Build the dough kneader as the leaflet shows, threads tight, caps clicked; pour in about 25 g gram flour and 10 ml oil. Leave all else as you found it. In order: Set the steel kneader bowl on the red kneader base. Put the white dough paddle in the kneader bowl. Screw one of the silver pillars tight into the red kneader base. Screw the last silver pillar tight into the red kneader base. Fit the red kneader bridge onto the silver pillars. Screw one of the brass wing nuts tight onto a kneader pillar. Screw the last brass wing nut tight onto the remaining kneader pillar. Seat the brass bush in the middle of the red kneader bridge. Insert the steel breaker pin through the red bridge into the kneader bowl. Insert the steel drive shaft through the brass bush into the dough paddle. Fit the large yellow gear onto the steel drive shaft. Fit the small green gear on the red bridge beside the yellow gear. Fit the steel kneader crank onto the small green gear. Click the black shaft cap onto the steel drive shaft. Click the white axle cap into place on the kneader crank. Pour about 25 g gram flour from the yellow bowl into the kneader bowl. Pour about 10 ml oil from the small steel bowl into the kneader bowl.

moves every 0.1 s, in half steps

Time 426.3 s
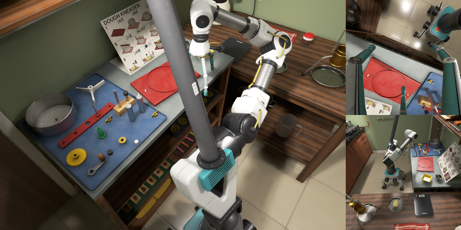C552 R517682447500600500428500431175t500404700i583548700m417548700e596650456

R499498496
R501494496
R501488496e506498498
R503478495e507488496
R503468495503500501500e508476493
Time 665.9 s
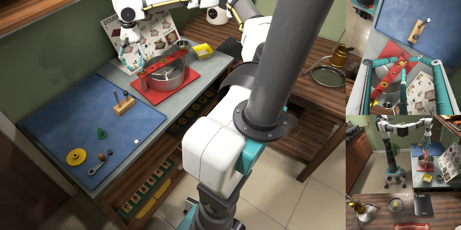C552 R449669452500600500426500567036t500475700i521512700m479512699e540592453

R419540416e418516486
R431554427e428526485
R450552447e450526488
R468540466
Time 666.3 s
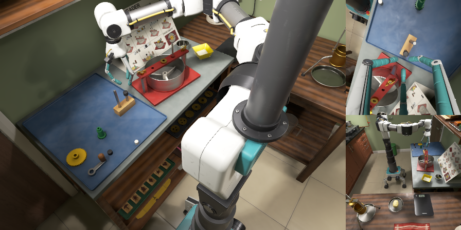C552 R436677440501600500426501567036t500475700i521512700m479512699e527595450

R486524481
R495510491501500502500
R499502496
hold
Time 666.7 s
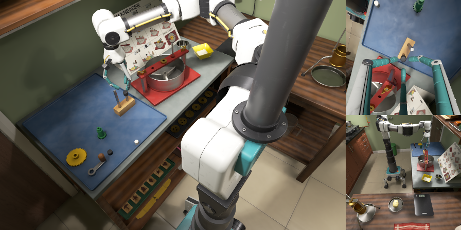C552 R434680438500600500426500567036t500475700i521512700m479512699e525597450

hold
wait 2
R501508496
R501522496
R501540497
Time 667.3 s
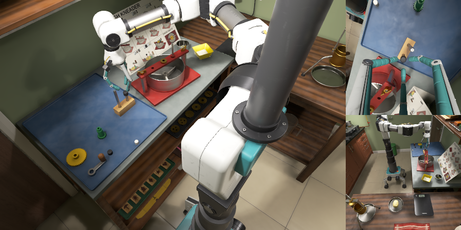C552 R434682438500600500426500567036t500475700i521512700m479512699e525597450

R499550498
R499548498
R499536498
R501520496
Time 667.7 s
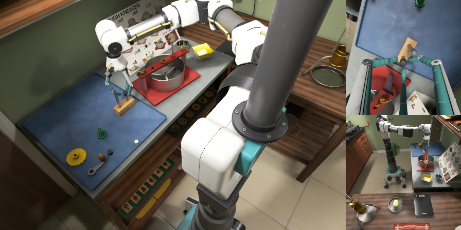C552 R434690438500600500426500567036t500475700i521512700m479512699e524601449

hold
hold
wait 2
Rt500506500i495497500m505497500
Rt500511500i490494500m509494500
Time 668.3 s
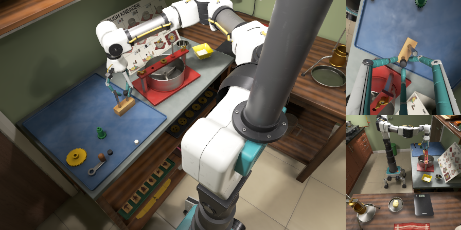C552 R434691438500600500426500567033t500477700i520512700m480512699e524602449

Rt500511500i490494500m510494500
Rt500507498i491495497m509495497
Rt500515494i480489491m520489491
Rt500524489i469482483m531482484
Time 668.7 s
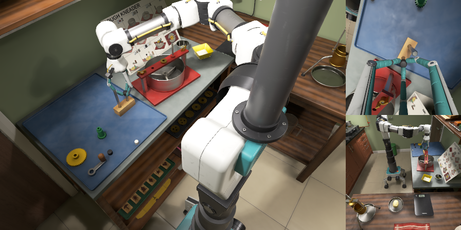C552 R434691438500600500426500567016t500486699i512507699m487508699e524602449

Rt500525489i467481483m532481483
Rm533480483
R501490497
R501476497
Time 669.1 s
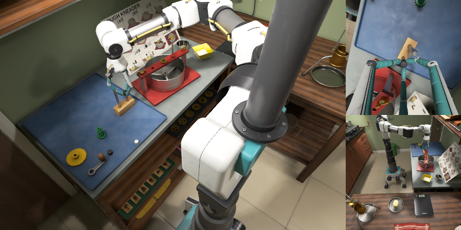C552 R434691438500600500426500567015t500487698i512507699m487508699e524602449

R501456497t500523491
R501436497e505468503
R505418503e514460504
R514408512e521458506
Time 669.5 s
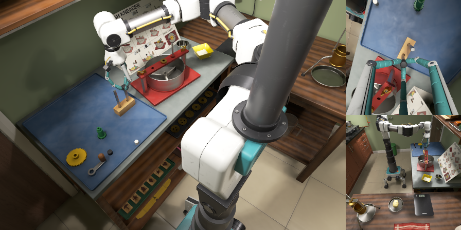C552 R435680439500600500426500567015t500487698i512507699m487508699e525598450

R527400525
R540394540500500500500
R549386548503500501500e556450510
R550382553
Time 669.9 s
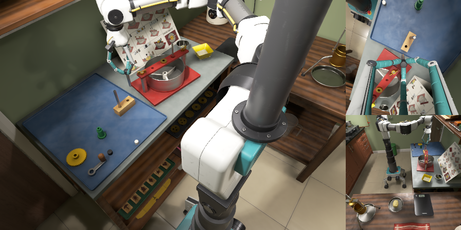C552 R441663445499600500426499567015t500487698i512507699m487508699e532590451

R557388555503500501500
R562398562
R572424574503500501500
R581460585503500501500
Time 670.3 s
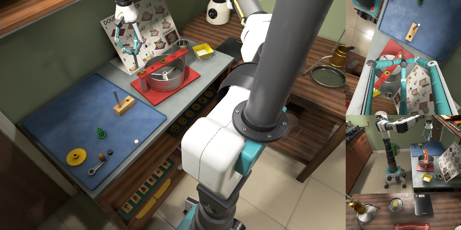C552 R450648455498600501426498567015t500487698i512507699m487508699e543584452

R585494589i467482483m533479482e581508504
R581520585503500501500e580516502
R565534567e563520501
R540536542e538516501
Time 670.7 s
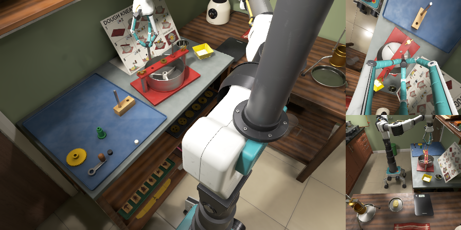C552 R464650471497600502426496567015t500487698i511507699m487508699e556586453

R520532517e519514500
R506522505
R501510497
R501504496
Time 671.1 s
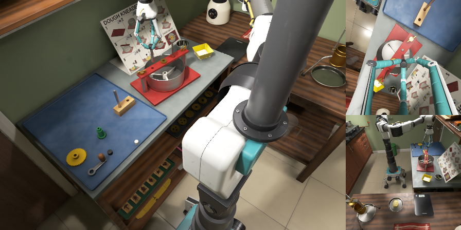C552 R466655472497600503426496567015t500487698i511507699m487508699e558587453

R501502496
hold
hold
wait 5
R498504488
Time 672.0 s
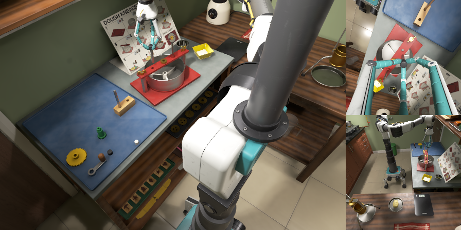C552 R466655472497600503426496567015t500487698i511507699m487508699e558588453

R498510480499500503500
R495516472
R497516471
R497514478t500522492i467482483m534480482
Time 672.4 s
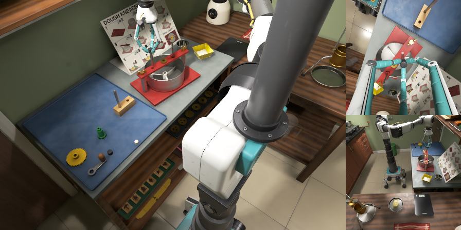C552 R465658469496600502426496567015t500487698i511507699m487508699e559589453

R498510488
R498506494
R499504498
R501506497
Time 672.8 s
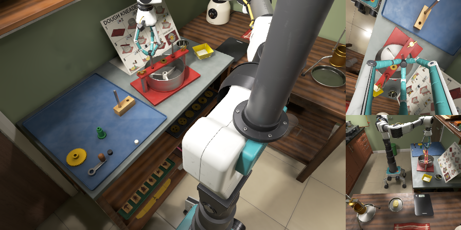C552 R465660468496600502426496567015t500487698i511507699m487508699e559590453

R501508496
hold
hold
hold
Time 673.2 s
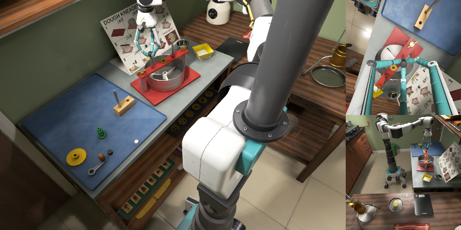C552 R465661468496600502426496567015t500487698i511507699m487508699e559590453

hold
hold
R501508497
R501520497
R501536497
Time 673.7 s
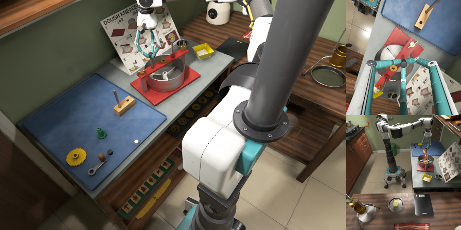C552 R465663468496600502426496567015t500487698i511507699m487508699e559591453

R499548498498500501500
R499556498
R499558498
R501552496500500500500
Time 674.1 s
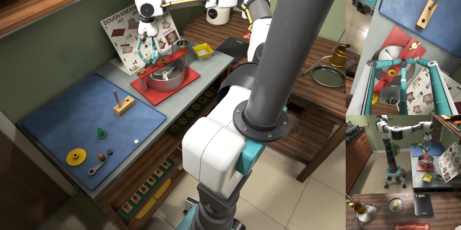C552 R465673468496600501426497567015t500487698i511507699m487508699e559594453

R501542496
R501530496m535480481
R501522496e500504500
R499512498
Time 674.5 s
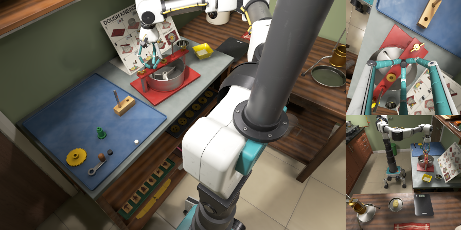C552 R465679468496600501426496567015t500487698i512507699m487508699e558597453

hold
hold
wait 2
Rt500511497i482491493m518489493
Rt500501500i500500501m500500501
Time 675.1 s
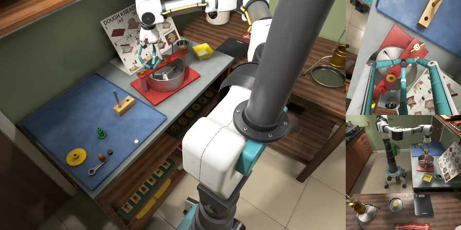C552 R465679468496600501426496567016t500486699i512507699m487508699e558596453

Rt500499500i501500500m499500500
R501500496t500499499i501501499m499501499
Rt500498499i501501499m499501499
Rt500498500i502501500m498501500
Rt500494501i506503500m495503500
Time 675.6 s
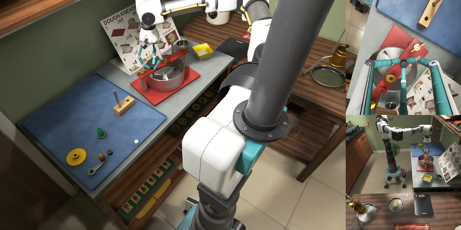C552 R465679468496600501426496567021t500483698i515509699m485509699e558596453

Rt500494501m494503501
Rt500495501
Rm497501501
R499490498
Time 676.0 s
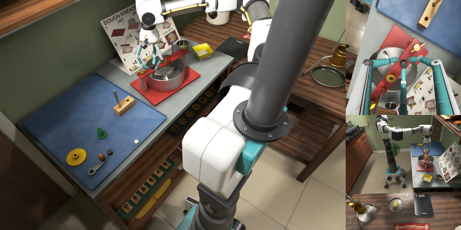C552 R465679468496600501426496567033t500477699i520511699m480512699e558596453

R499478498
R496460493500498500500
R489442487500496500500m501500500
R473442467501488497500
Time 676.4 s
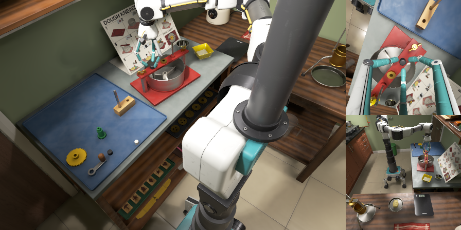C552 R464674468496600501426496567034t500477699i520511699m479512700e558595453

R448454443501478497500
R427470420501470497500e429484501
R412482406499464496500
R407486399499462496500
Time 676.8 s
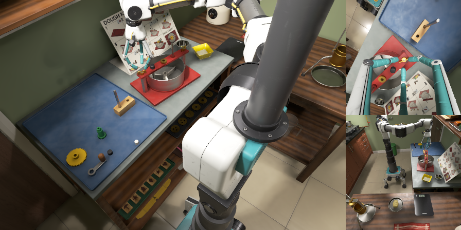C552 R452668455498600501415498553034t500477699i520511699m480512700e548592453

R405484398499460498500
R405484398499460498500
R407486397499460498500e395492479
R413490404499462498500e400492477
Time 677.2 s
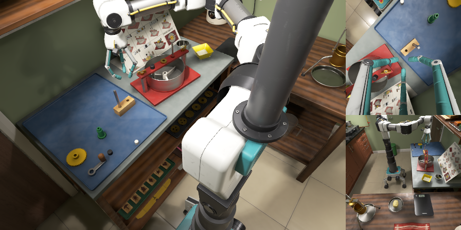C552 R436666438499600500405499532034t500477699i520511699m480512700e530591451

R421498416499466498500e412496473
R442510436500474500500e435508479
R464522459e465514488
R483524480
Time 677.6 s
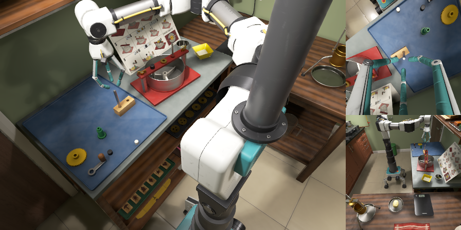C552 R427668428500600500402500518034t500477699i520511699m480512700e517591447

R496518493500498500500
hold
hold
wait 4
R501508496t500504500i497498500m504498500
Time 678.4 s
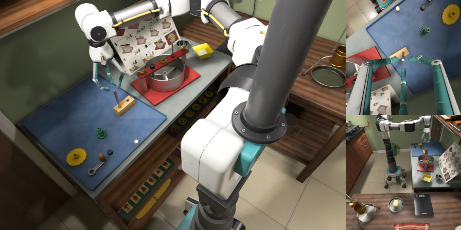C552 R426670428500600500402500518034t500477699i520511699m480512700e516592447

R503520495t500506498i492496498m509495497
R503536495t500501500i500500501m502499500
R503544497t500503500i497498500m504497499
R501542497t500511497i487492495m513492495
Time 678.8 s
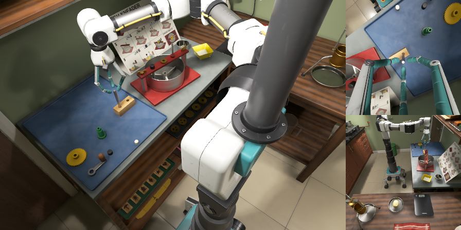C552 R427675428500600499402500518024t500481699i517510699m485509699e516595447

R501532497t500501500i497498500m502499500
R501520496t500495502i506503502m493504503
Rt500492503i509506504m490506504
Rt500497501i504503501m495503501
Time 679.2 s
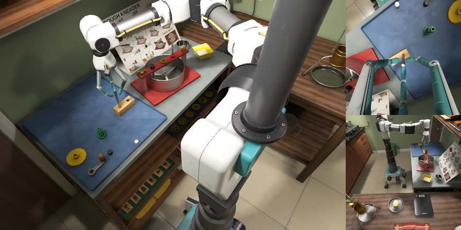C552 R427680428500600499402500518025t500481700i516509700m484509700e516597447

hold
hold
Rm501500500
hold
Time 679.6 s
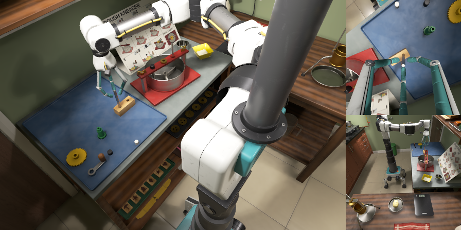C552 R427680428500600500402500518027t500480700i517510700m483510700e516597447

hold
hold
hold
Rt500506500i496497500m504497500
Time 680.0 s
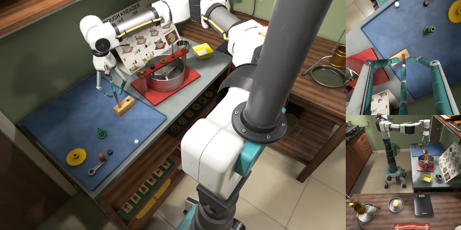C552 R427680428500600500402500518026t500480700i517510700m483510700e516597447

hold
Rt500506500i496497500m504497500
Rt500506500i495498500m504497500
Rt500506500i495498500m504497500
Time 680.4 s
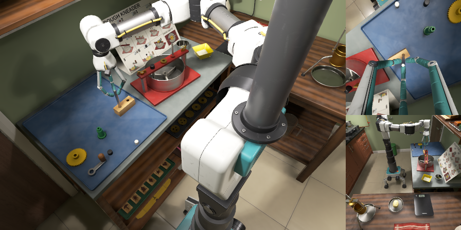C552 R427680428500600500402500518012t500489700i512506700m489506700e516597447

Rt500506500i495498500m505498500
Rt500501500i499499500m501500500
Rt500510495i488492494m513493494
Rt500520491i475485487m525485487
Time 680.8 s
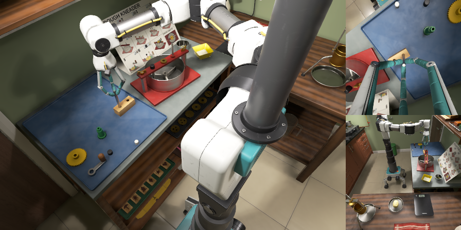C552 R427680428500600500402500518006t500492700i509505700m491506700e516597447

Rt500527487i466480481m534480481
hold
Ri467481482
R501488497t500524489
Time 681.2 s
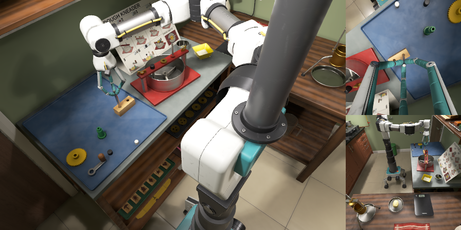C552 R427680428500600500402500518004t500494698i508505699m492505699e516597447

R499476498
R499456498
R501438497e504466501
R508422504
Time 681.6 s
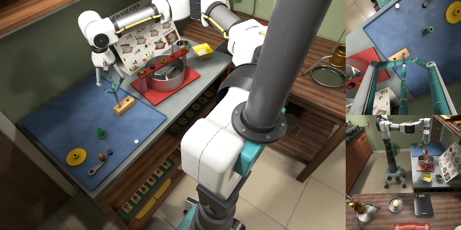C552 R427675428500600500402500518004t500494698i508505699m492505699e517595447

R520416517
R537414537501500502500
R553412555
R565410567
